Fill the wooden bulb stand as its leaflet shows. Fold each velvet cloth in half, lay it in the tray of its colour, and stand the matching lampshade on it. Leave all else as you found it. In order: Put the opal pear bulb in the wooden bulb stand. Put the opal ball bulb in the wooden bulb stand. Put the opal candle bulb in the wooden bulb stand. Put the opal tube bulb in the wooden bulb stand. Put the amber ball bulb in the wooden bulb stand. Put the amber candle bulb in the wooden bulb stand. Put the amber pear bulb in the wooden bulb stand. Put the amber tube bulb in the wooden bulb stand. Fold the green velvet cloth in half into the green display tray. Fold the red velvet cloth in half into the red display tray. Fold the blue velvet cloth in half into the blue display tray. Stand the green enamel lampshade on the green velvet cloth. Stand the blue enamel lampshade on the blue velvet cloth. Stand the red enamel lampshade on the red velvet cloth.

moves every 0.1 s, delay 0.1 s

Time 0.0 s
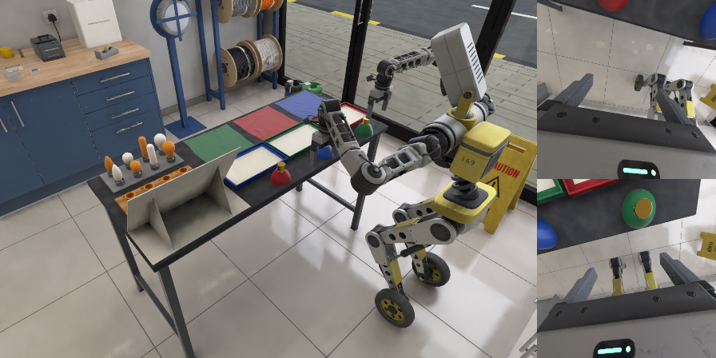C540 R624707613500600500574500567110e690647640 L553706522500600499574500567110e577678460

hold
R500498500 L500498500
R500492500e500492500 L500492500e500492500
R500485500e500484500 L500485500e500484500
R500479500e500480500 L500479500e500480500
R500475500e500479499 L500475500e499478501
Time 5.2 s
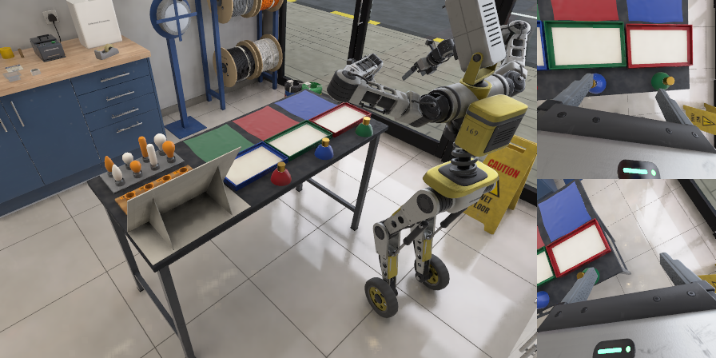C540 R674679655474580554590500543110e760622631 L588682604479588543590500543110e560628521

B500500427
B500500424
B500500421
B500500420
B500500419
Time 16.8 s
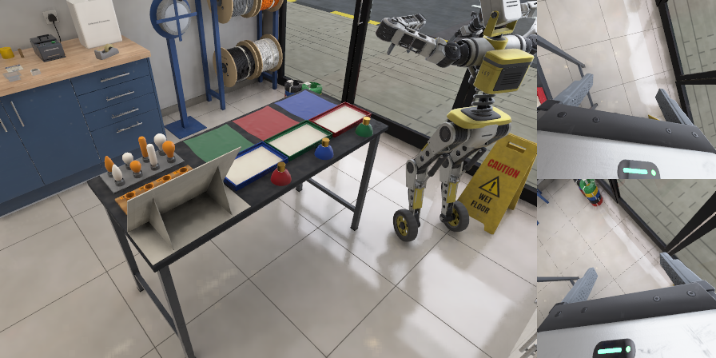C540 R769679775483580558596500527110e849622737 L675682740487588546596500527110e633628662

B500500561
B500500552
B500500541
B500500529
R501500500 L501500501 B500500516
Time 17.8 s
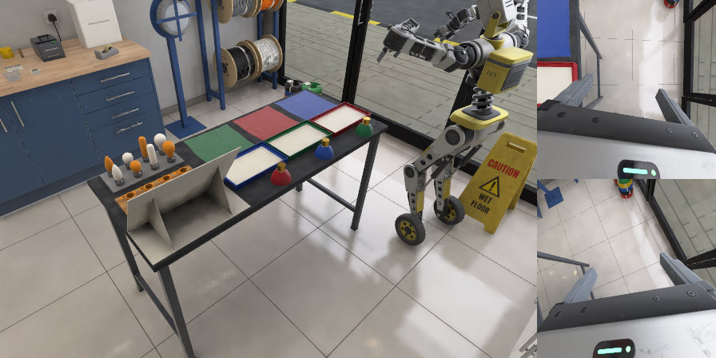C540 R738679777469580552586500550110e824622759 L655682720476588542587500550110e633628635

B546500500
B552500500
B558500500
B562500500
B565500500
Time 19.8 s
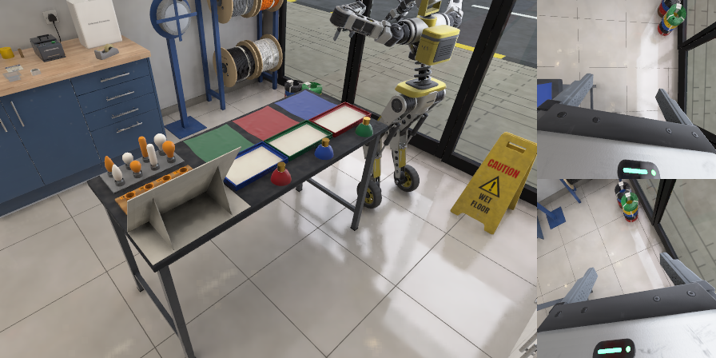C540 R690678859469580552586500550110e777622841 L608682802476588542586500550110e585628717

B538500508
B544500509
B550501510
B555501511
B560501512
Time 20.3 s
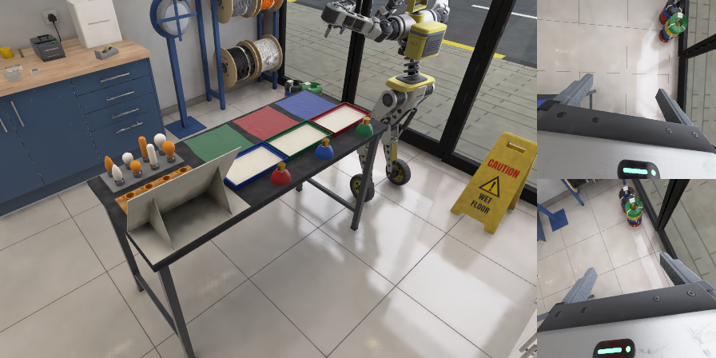C540 R675679877468580551585501553110e763622862 L595682818474588541585500553110e575628732

B563500513
B566501514
B568501514
B569501514
B568501514
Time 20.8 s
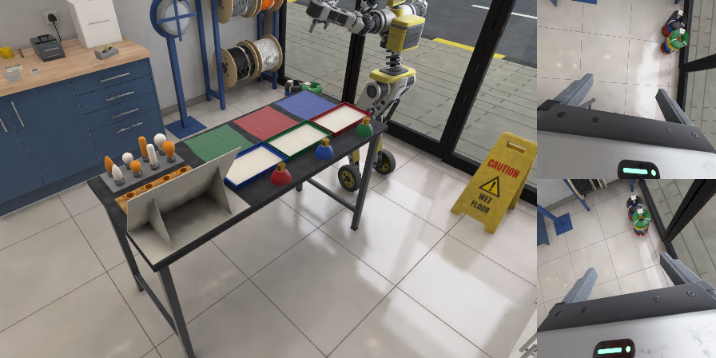C540 R649679906465580549582500557110e738622895 L572682842472588539582500557110e557628755

B567501514
B565501514
B562501513
B558500512
B553500511
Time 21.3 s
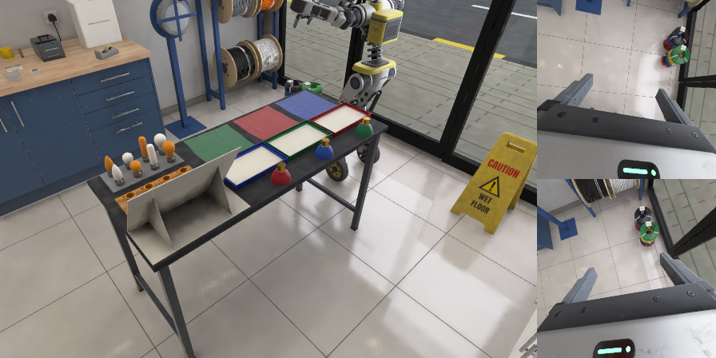C540 R621679934463580547579500562110e710622928 L547682866470588538579500561110e537628778

B548501510
B542501509
B535500507
B527500505
B519500504
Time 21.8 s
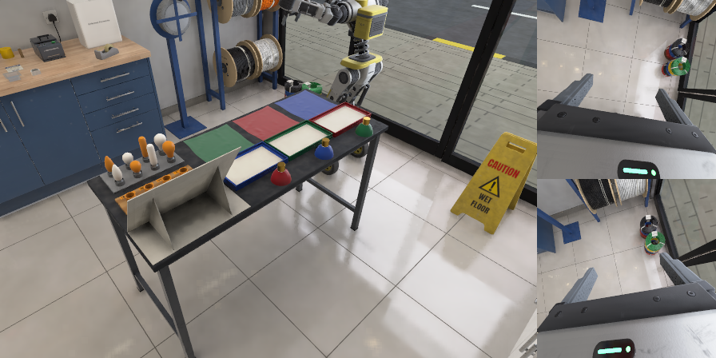C540 R601679953461580546576500564110e690622950 L529682882469588537577500564110e522628794

B511500503
hold
B503500504
B507500510
B513500517
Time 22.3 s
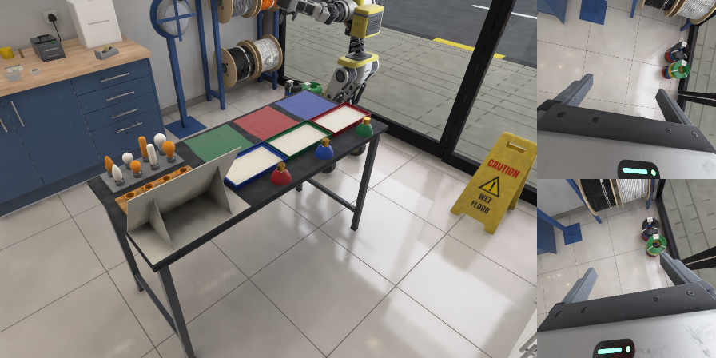C540 R596679956460580545576501565110e684622955 L526682885468588536576500565110e519628797

B518500524
B522501530
L500500499 B526501536
B531501542
R499501500 B535501547
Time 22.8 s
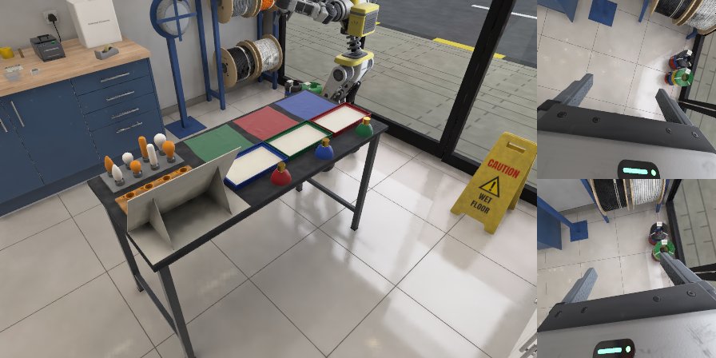C540 R577679959456580541569500573110e666622967 L515682881465588533569500573110e517628793

L499501500 B538502552
R499500499 B542502558
B545503562
B548503566
R499500500 B550503570
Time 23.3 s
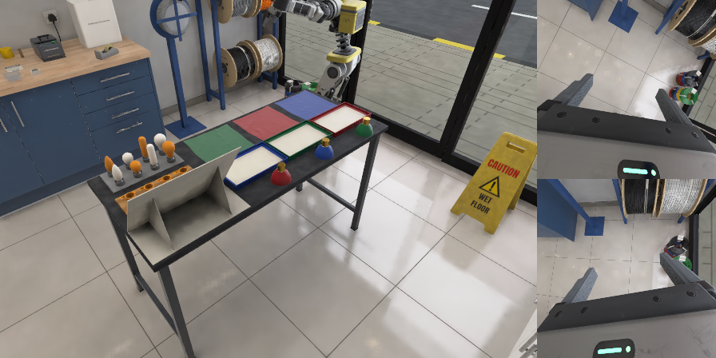C540 R538679959448580531552501585110e623622985 L493682869459588525552500585110e514628783

B553503573
B555504576
B557505578
L500500499 B558505580
B559504582
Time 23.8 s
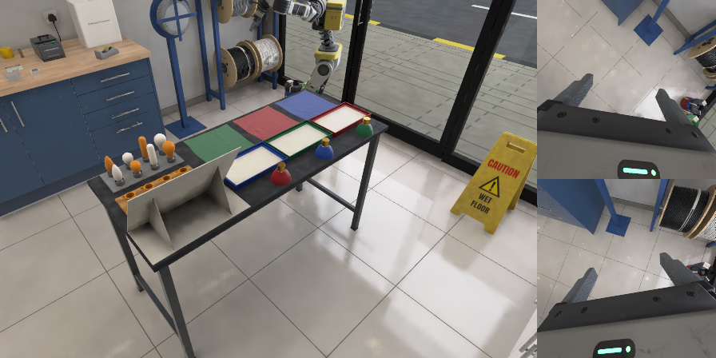C540 R486679945442580515525501597110e560622994 L469682847453588512526500597110e513628770

B559504582
B559505582
B560505582
B559504582
B558504581
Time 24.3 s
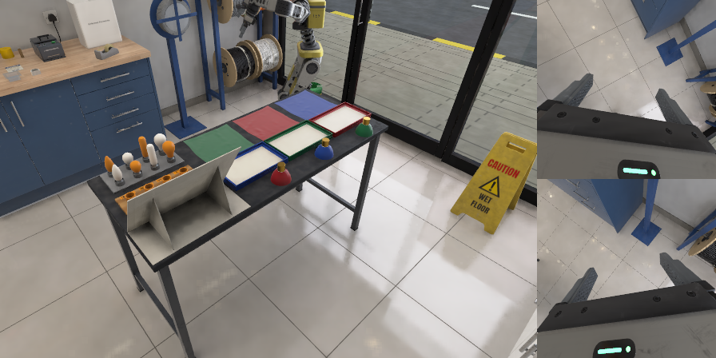C540 R436679913440580496494500600110e490622983 L451682814452588497494500600110e517629756

B557504579
L500500499 B555504576
B553504573
B551503570
B548503567
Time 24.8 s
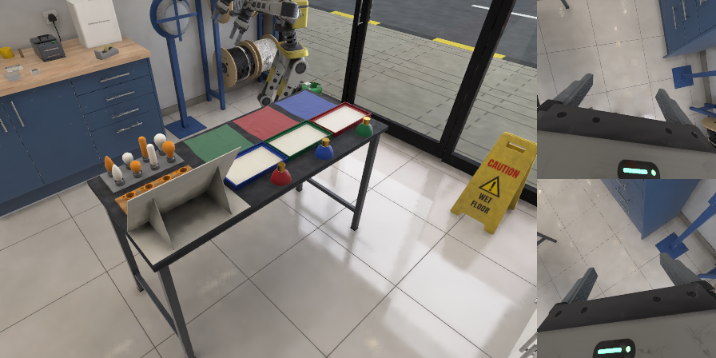C540 R400679870444580478464500593110e431622953 L443682780455588483464500593110e525629744

B545503563
B542502558
B539502553
R500500501 B535501548
B530501542
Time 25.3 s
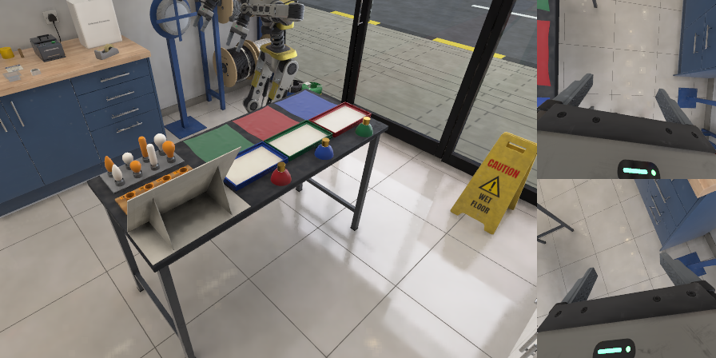C540 R382679830451580465443500582110e392622918 L445682752461588473443500582110e533629737

L500500501 B526501536
B522501531
B518500525
R500500501 B513500518
R500499502 L499499501 B509500511
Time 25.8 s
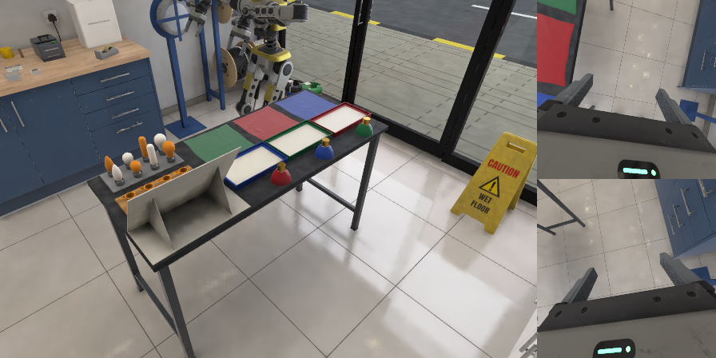C540 R376679805456580459432500574110e375622894 L449682737465588468433500574110e538628734

B504500505
L500500500
hold
hold
hold
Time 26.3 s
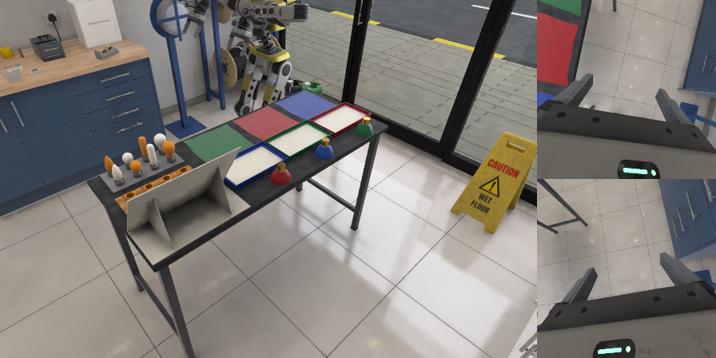C540 R375679802457580458431500572110e372622891 L450682735465588467431500572110e538628733

hold
B502500500
B507500500
B513500500
B519500500
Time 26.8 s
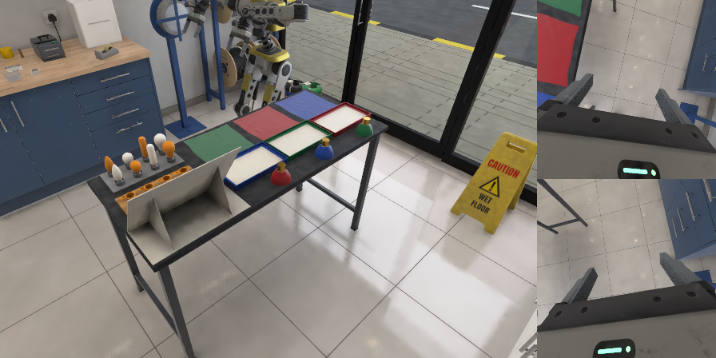C540 R374679801456580458431500572110e371622890 L449682735465588467431500572110e537628733

B525500500
B530500499
B535500499
B540500500
B545500500
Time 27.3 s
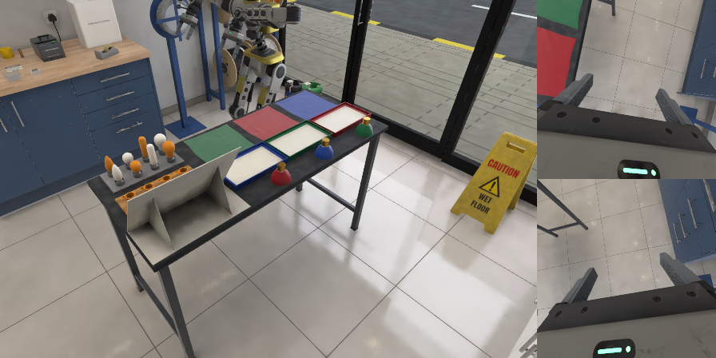C540 R364679791456580458431500572110e361622880 L438682724465588467431500573110e526628722

B550500499
B554500499
B557500499
B560500500
B563500500
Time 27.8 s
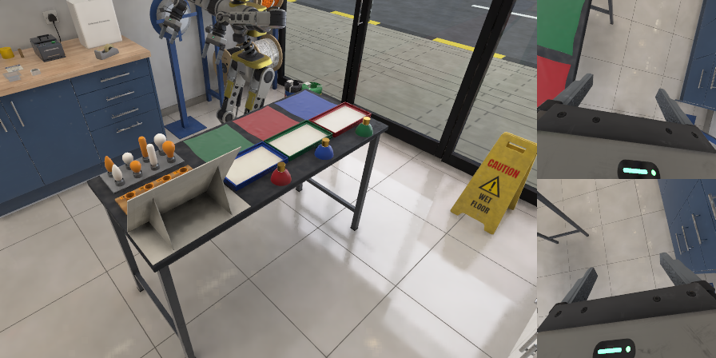C540 R343679772456580458431500573110e340622861 L417682705465588467431500573110e505628703

B566500499
B568500499
B570500499
B571500499
B571500499
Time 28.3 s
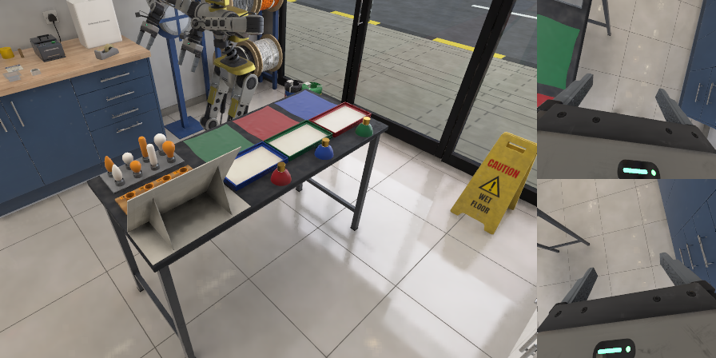C540 R315679747456580458431500573110e313622836 L390682680465588467432500573110e478628677

B572500499
B572500499
B571500499
B569500500
B567500500
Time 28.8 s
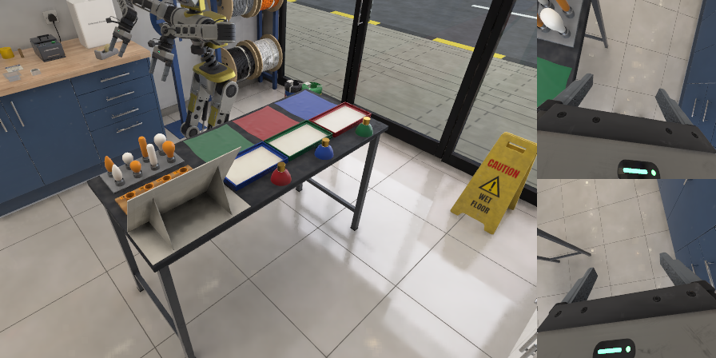C540 R286679720456580459432500573110e284622809 L360682652465588467432500573110e448628649

B565500499
B563500499
B560500499
B557500499
B553500499
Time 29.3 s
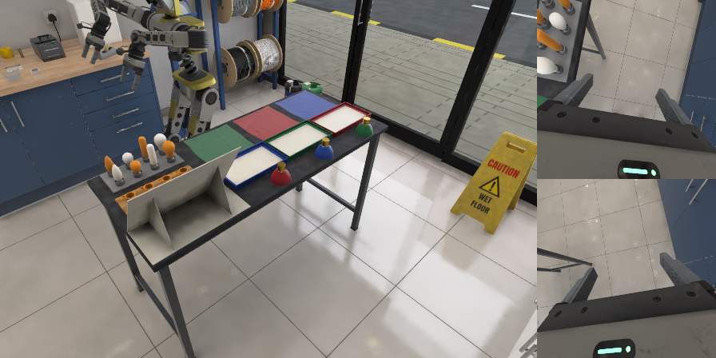C540 R259679695456580459432500573110e258622784 L333682628465588467432500573110e421628625

B548500500
B544500500
B539500500
B534500499
B529500499
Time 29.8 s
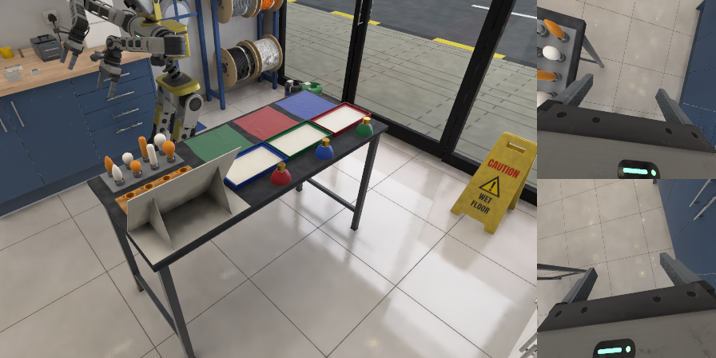C540 R240679678456580459432500573110e238622767 L313682610465588467432500573110e402628607

B524500500
B518500500
B512500500
B506500500
B502500502
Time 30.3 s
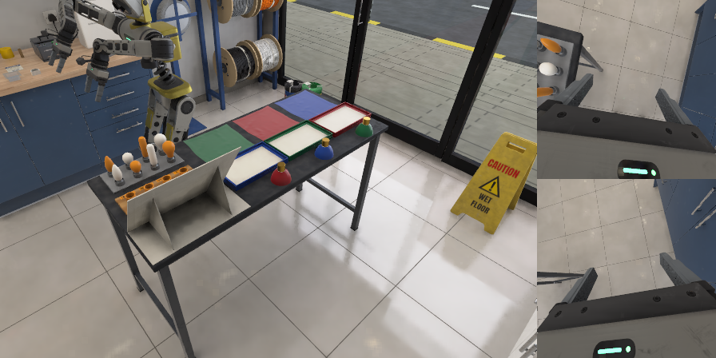C540 R231679670456580459432500573110e229622759 L304682602465588467432500574110e393628599

B502500506
B504500512
B507500520
B509500527
R500500499 B511500533
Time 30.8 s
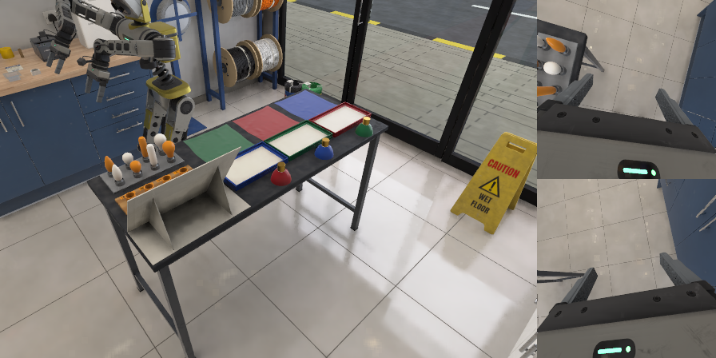C540 R231679664457580457429501571110e226622753 L307682599466588466430500571110e396628599

L501500500 B514500538
B516500544
B517501550
R501500499 B518501556
B520501561
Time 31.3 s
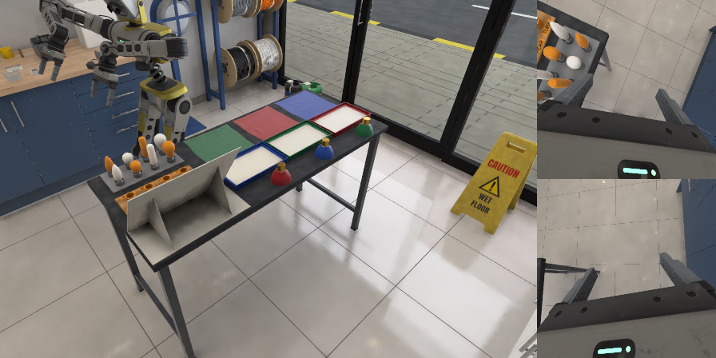C540 R235679641465580451419501559110e217622728 L321682589472588461419500559110e408628603

B522501565
L500500499 B524502568
B525502572
B525502575
B526502578
